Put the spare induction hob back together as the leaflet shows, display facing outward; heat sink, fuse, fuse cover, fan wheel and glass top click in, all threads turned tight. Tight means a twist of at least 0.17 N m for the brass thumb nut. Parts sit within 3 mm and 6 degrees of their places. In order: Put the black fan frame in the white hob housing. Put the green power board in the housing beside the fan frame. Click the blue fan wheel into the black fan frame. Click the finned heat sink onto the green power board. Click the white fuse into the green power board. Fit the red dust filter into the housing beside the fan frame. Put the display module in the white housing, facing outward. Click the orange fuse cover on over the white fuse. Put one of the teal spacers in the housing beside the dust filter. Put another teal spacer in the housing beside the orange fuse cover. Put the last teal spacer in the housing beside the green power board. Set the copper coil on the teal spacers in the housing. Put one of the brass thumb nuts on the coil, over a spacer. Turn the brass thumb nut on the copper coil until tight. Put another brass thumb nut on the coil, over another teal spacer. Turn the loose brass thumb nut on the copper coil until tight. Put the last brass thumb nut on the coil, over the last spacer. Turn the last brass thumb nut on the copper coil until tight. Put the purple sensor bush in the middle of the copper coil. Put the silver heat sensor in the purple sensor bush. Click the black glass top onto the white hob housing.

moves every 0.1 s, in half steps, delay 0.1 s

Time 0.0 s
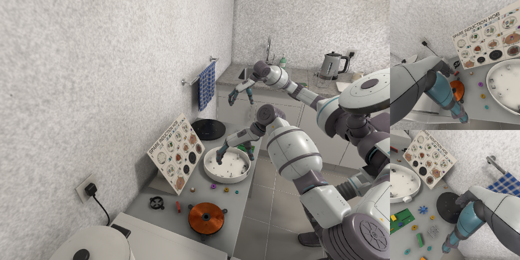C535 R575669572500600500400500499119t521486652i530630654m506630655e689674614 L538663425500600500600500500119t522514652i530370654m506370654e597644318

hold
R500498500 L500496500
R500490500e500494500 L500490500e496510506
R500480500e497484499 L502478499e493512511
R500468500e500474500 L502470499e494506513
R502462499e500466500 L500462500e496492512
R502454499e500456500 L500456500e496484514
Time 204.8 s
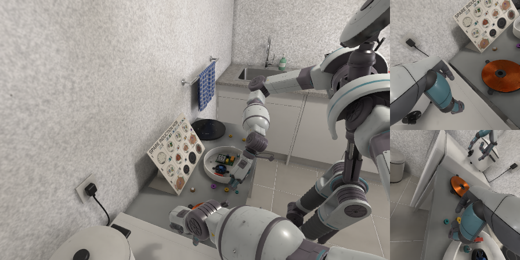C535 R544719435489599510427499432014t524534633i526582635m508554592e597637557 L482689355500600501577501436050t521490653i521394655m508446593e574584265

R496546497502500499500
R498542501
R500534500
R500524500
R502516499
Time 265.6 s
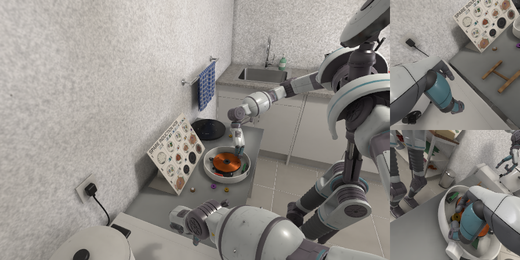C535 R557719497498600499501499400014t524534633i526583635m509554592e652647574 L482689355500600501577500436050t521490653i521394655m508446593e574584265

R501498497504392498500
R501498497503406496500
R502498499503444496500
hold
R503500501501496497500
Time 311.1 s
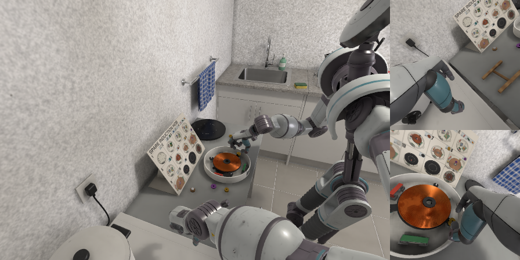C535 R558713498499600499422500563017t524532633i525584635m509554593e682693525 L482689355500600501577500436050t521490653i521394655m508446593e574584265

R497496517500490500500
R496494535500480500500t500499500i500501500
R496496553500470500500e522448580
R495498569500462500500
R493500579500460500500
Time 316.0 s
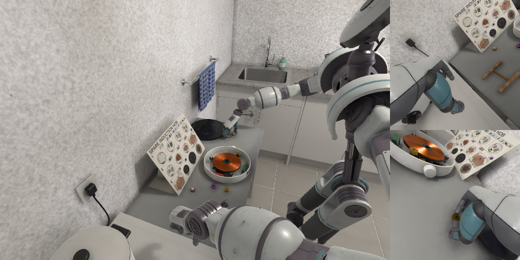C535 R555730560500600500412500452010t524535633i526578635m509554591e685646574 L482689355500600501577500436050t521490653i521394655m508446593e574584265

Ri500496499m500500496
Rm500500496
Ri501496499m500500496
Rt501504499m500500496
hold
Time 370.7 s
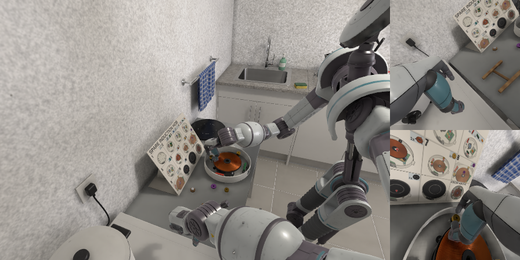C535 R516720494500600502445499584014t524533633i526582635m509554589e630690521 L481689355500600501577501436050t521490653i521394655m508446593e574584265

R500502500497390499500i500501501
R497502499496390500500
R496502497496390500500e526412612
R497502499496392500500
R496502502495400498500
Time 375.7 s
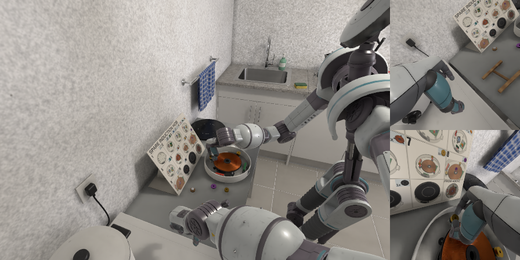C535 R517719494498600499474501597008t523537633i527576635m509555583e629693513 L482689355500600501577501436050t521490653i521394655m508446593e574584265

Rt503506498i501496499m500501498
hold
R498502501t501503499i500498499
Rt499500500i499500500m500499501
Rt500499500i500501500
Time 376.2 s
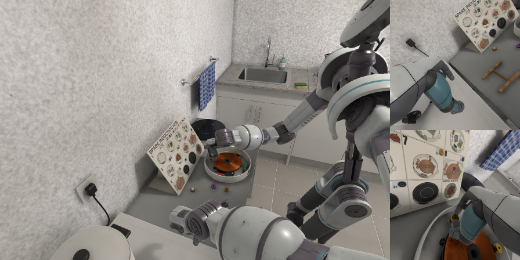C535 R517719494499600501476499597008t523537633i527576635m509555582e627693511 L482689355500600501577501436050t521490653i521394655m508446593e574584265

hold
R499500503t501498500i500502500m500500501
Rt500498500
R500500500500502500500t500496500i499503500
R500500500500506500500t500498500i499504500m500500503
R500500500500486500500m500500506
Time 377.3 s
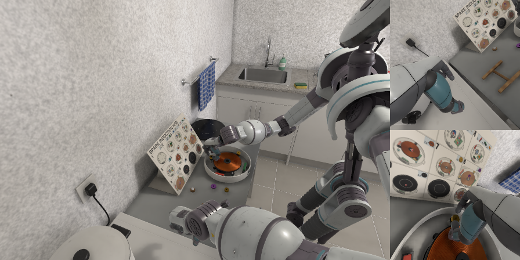C535 R516719494500600502432499573014t524534633i526582635m509554591e634688528 L482689355500600501577501436050t521490653i521394655m508446593e574584265

R499502498497394499500t500500501
R499502498496394500500
R498500501496398500500
R498502501495404498500i499501501
R497500499495410498500i499502501
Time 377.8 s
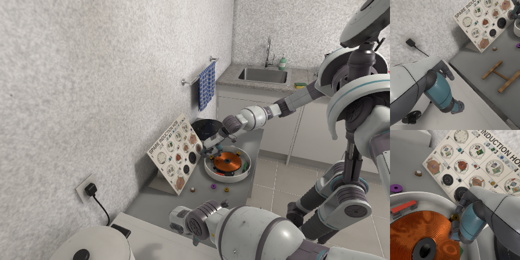C535 R515719494500600503400500498014t524534633i526582634m509554592e641669555 L482689355500600501577501436050t521490653i521394655m508446593e574584265

R496500500495416498500
R498502501497418499500
R497500499497436499500
R497498499496466500500i500499500
hold
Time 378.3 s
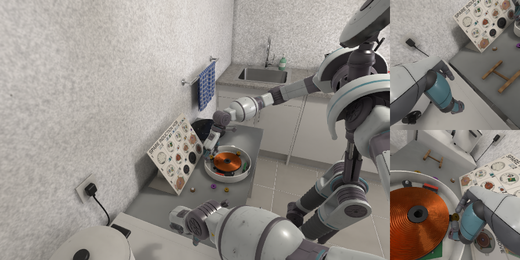C535 R515719494498600502432501426015t524534634i525583636m509554592e631654565 L482689355500600501577500436050t521490653i521394655m508446593e574584265

hold
hold
R502500499499508498500t500503500i500496500
R500500500499512498500t500505500i501495500
R500500500500510500500i501495500
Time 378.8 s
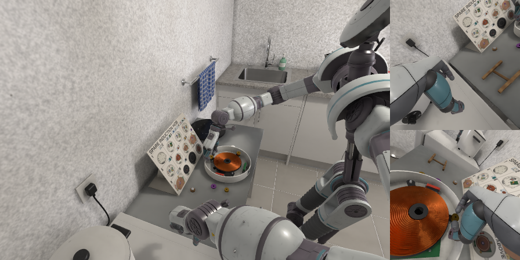C535 R515719493499600500434500425013t524534634i526582636m509554592e631654565 L482689355500600501577501436050t521490653i521394655m508446593e574584265

Rt500498500i501495500
Rt500501498i500496498
Rt502511494i502489494m500500497
Rt502519491i503482490m500499496
R501500502500504500500i503484491m500500496
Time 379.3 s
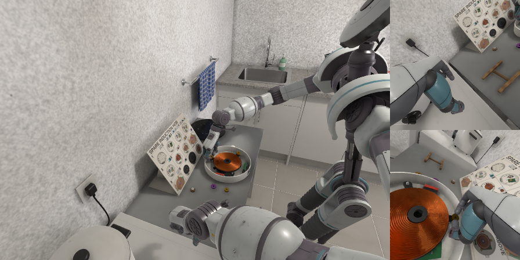C535 R515719493499600500431500428008t524537633i527576635m509554592e631654564 L482689355500600501577501436050t521490653i521394655m508446593e574584265

R503500501500522500500t502519492i503482491m500500496
R501500502500542500500t503520491i504481490m500500496
R501500502500554500500t503521491i504480490m500500496
R501500502500552500500t504522490i504479489m500500496
R502502499499534503500
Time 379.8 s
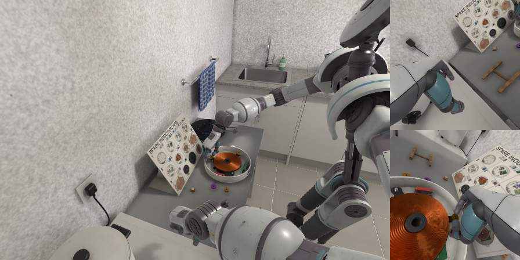C535 R515719494500600501415500447006t522538633i530575635m509554585e635658563 L482689355500600501577501436050t521490653i521394655m508446593e574584265

Rt506523488i502478487m500500497
hold
Rm500501497
R500502500502504499500
R500502500502516499500
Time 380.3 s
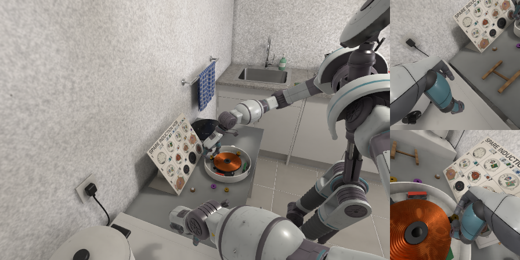C535 R515719494499600500408499460007t522538634i527575636m509554580e638661562 L482689355500600501577501436050t521490653i521394655m508446593e574584265

R500502500500530500500e509520487
R503502501498538501500
R502502499500540500500
R502502499500540500500
R502502499500540500500
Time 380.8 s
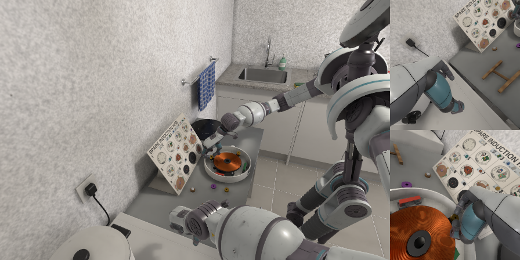C535 R515719494499600500401499483007t522538634i527575636m509555579e640666558 L482689355500600501577501436050t521490653i521394655m508446593e574584265

R502502499500540500500
R500502500500542500500
R500502500502542499500e494532463
R502502499502542499500
R500500500503540501500
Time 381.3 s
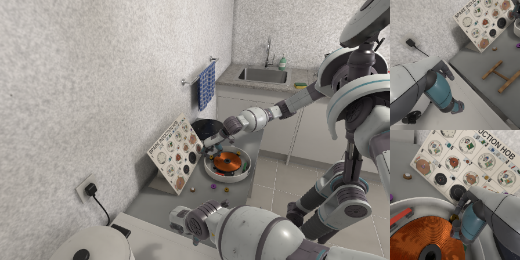C535 R516719494499600500402499519007t521538634i528575636m509555579e641675549 L482689355500600501577501436050t521490653i521394655m508446593e574584265

R500500500500540500500
R500500500500542500500t509523488m500501500
R502500499502540499500
R502500499502530499500e486518469
R500500500502522499500
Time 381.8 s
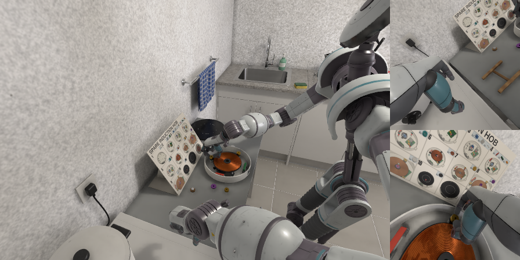C535 R516719494499600500412499548007t520538634i528575636m509556579e639682539 L482689355500600501577500436050t521490653i521394655m508446593e574584265

R499502498500516500500
R499502498500516500500t510524488
R500500500500496500500
hold
hold
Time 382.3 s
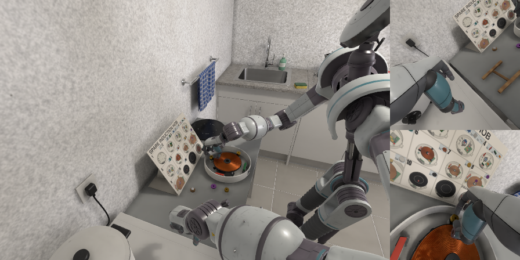C535 R516719494499600500420499560007t520538634i528575636m509556579e637684536 L482689355500600501577501436050t521490653i521394655m508446593e574584265

hold
hold
Rt507515494i502486493
R500498500t501503499i500497499
Rt500499500i500501500
hold
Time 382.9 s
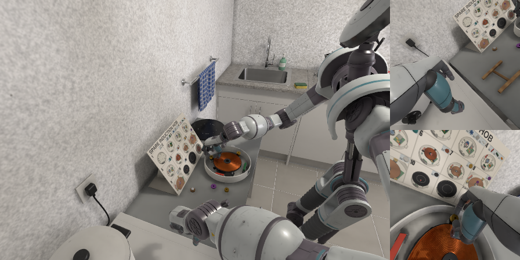C535 R516719494499600500418499557007t521538634i528575636m509556579e638683537 L482689355500600501577500436050t521490653i521394655m508446593e574584265

Rt500498500i500502500
Rt500498500
Rt501496500i499505500m500499505
Rt502494500i498508499m500498509
R500498500t502496500m500498509
R500494500t502499499m500500507
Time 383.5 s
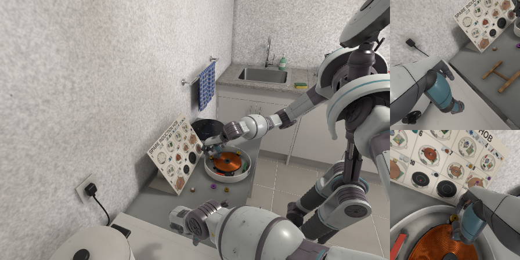C535 R516719494499600500418499558014t522533634i527581636m509555584e638684537 L482689355500600501577501436050t521490653i521394655m508446593e574584265

R500484500t502500500m500500505
R500478500t501500500
R500476500m500500502
R500480500
hold
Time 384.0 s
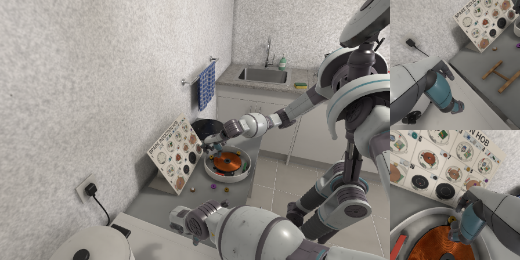C535 R516715494499600500418499558017t524532633i526585635m509554592e637683537 L482689355500600501577501436050t521490653i521394655m508446593e574584265

R500496500
hold
hold
R501500479500496500500t500499500i499501500
R506498457500488500500e493500494
R517498428500478500500t500499500i500501500e492502493
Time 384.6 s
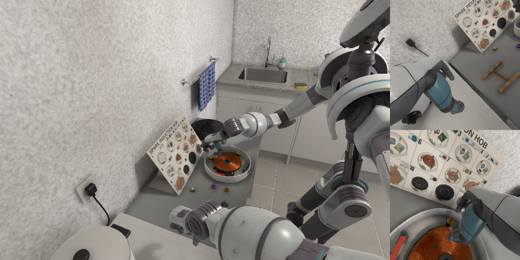C535 R516713493499600500418499557017t524532633i525585635m509554593e636683537 L482689355500600501577500436050t521490653i521394655m508446593e574584265

R525496411500472500500e496506491
R535500400499470498500e499512483
R538498398499470498500e499510483
R543500398499470498500e500510480
R544504400499472498500e499514478
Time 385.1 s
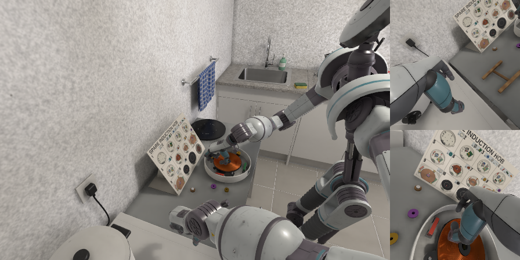C535 R522713474499600501408499539019t524531633i525586635m509554593e635685534 L482689355500600501577500436050t521490653i521394655m508446593e574584265

R543506398498472501500e497516475
R540510402498474501500e496516473
R538514412499476498500e497512475
R534518427499478498500e499510478
R526516446497482499500
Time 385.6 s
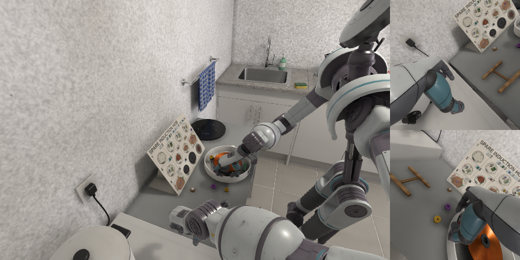C535 R534715446500600501401499513019t524531633i525586635m509554593e634688527 L482689355500600501577501436050t521490653i521394655m508446593e574584265

R518514467497488499500
R507504486
hold
hold
hold
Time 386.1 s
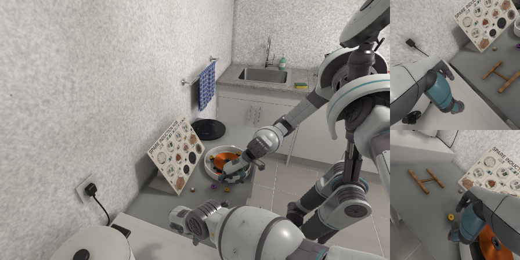C535 R538717438500600500400500504019t524531633i525586635m509554593e635690525 L482689355500600501577501436050t521490653i521394655m508446593e574584265

hold
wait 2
R486512502500498500500
R473526504
R469538504500498500500
R475544503
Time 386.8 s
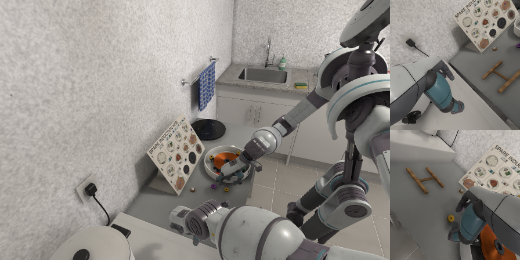C535 R534721438500600500400500503019t524531633i525586635m509554593e634690525 L482689355500600501577500436050t521490653i521394655m508446593e574584265

R485544501e502500499
R496540500
R500530500
R502520499
R500510500
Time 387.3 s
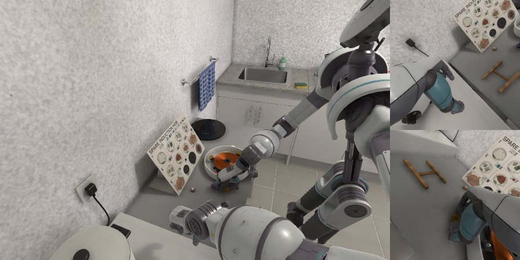C535 R531731438500600500400500503019t524531633i525586635m509554593e634690524 L482689355500600501577500436050t521490653i521394655m508446593e574584265

hold
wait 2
Rt500504500i500496500
Rt500505500i500495500
Ri500495500
Ri501495500
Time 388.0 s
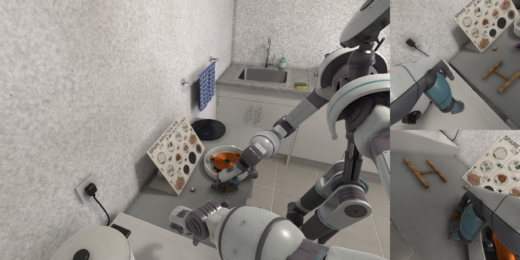C535 R531731438500600500400500503016t524533633i525584635m509554593e635690524 L482689355500600501577500436050t521490653i521394655m508446593e574584265

Rt500501500i501495500
Rt500502500i501495500
Rt500499499i500499499
Rt501501498i500498498m500500498
Rt501502498i500497498m500499496
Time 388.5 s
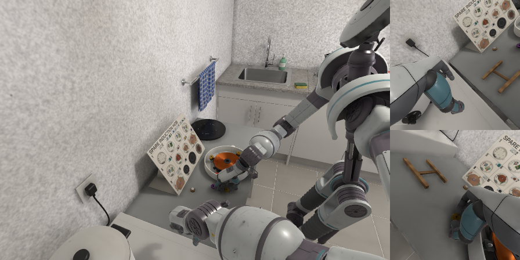C535 R531731439500600500400500503010t524535634i526578636m509554593e635690524 L482689355500600501577500436050t521490653i521394655m508446593e574584265

hold
Rt500503499i501496499m500500496
Rm500500496
Rt500503500m500500496
Rm500500496
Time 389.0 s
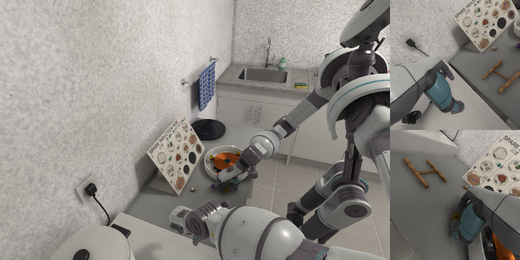C535 R531731439500600500400500503009t525536632i527577635m509554587e635690524 L482689355500600501577500436050t521490653i521394655m508446593e574584265

hold
R500498500t500504499i500495499m500500496
R500494500
R498490501
R498484501t500505498m500502498
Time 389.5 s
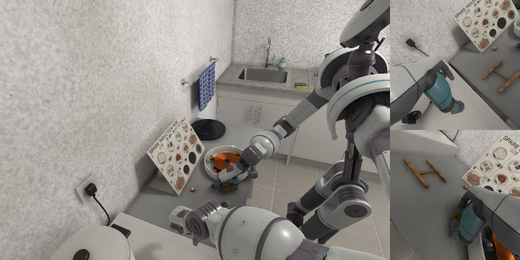C535 R531731439500600500400500503009t524536633i526576636m509554581e635690524 L482689355500600501577500436050t521490653i521394655m508446593e574584265

R500476500
R502464499
R503454501
R503448507500498500500e484488514
R509448520502496499500e489482527
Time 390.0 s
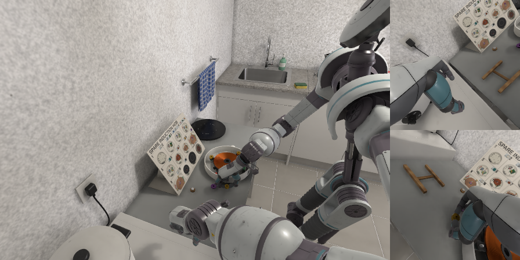C535 R531725439500600500400500503009t524536633i526576636m509556579e633690524 L482689355500600501577501436050t521490653i521394655m508446593e574584265

R515454537502494499500
R525466553501492497500
R531478565499490498500
R534488568499490498500
R531494563502490499500e542464566
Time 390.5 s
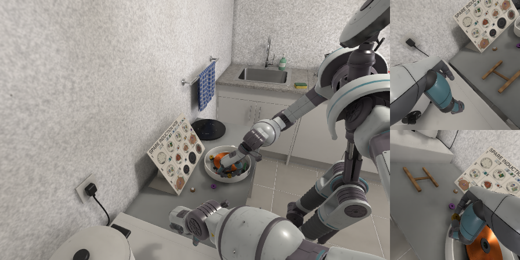C535 R536713449500600501400500497009t524536633i526576636m509556579e636684536 L482689355500600501577501436050t521490653i521394655m508446593e574584265

R527500547502490499500
R517506532499492498500
R510516517499496498500
R503518505
R503516501
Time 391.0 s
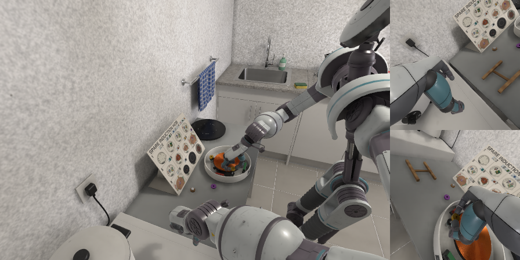C535 R542714460501600501401501490009t524536633i526576636m509556579e645677547 L482689355500600501577501436050t521490653i521394655m508446593e574584265

R500508500
R500502500
hold
hold
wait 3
R500502500t500504499i501495497
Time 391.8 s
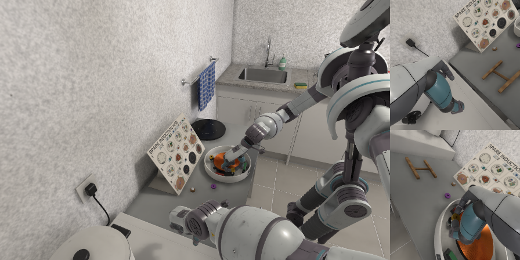C535 R542716460501600501401501490009t524536633i526576636m509556579e646678547 L482689355500600501577500436050t521490653i521394655m508446593e574584265

R499506503
R499510503498498501500
R499512503
R499508503499500503500
R498504501
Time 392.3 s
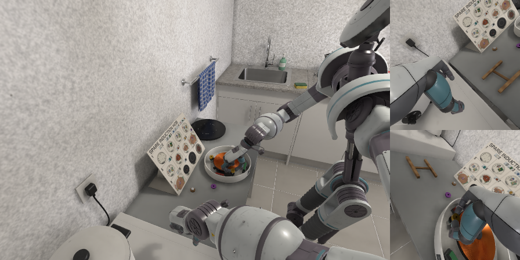C535 R542718460500600500401500489009t524536633i526576635m509556579e647678547 L482689355500600501577500436050t521490653i521394655m508446593e574584265

R500504500
hold
R500504500
hold
R500504500
